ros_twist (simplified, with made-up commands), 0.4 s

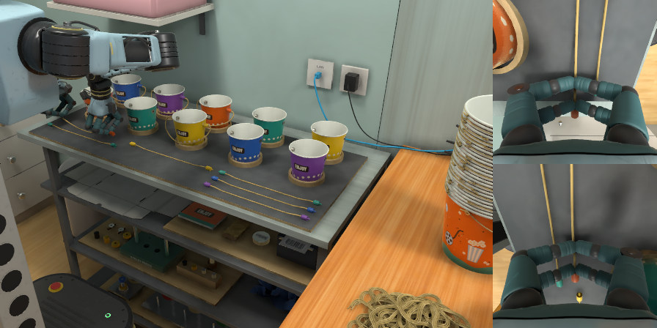R 386 50 23, 1 9 -100, 100 -3 1, 0, tips 19 -5 110, 19 7 110, -19 8 109, -19 -7 109. L 390 261 29, 0 -9 -100, -100 0 0, 0, tips 19 4 110, 19 -7 111, -19 -7 110, -19 7 110. Base. Camera -575 -1047 707, 75 44 -50, 51 -86 1

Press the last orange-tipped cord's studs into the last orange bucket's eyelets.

right_twist: {linear: {x: -0.017, y: 0.003, z: 0.041}, angular: {x: 0.00, y: 0.02, z: 0.05}}
right_gripper: {position: 0.000}
right_thumb: {thumb_x: 0.000, thumb_y: 0.000, thumb_z: 0.000}
right_index: {index_x: 0.000, index_y: 0.000, index_z: 0.000}
right_middle: {middle_x: 0.000, middle_y: -0.002, middle_z: -0.002}
right_ring: {ring_x: 0.000, ring_y: 0.003, ring_z: -0.002}
left_twist: {linear: {x: 0.000, y: 0.000, z: 0.000}, angular: {x: 0.00, y: 0.00, z: 0.00}}
left_gripper: {position: 0.000}
left_thumb: {thumb_x: 0.000, thumb_y: 0.000, thumb_z: 0.000}
left_index: {index_x: 0.000, index_y: 0.000, index_z: 0.000}
left_middle: {middle_x: 0.000, middle_y: 0.000, middle_z: 0.000}
left_ring: {ring_x: 0.000, ring_y: 0.000, ring_z: 0.000}
cmd_vel: {linear: {x: 0.000, y: 0.000}, angular: {z: 0.000}}
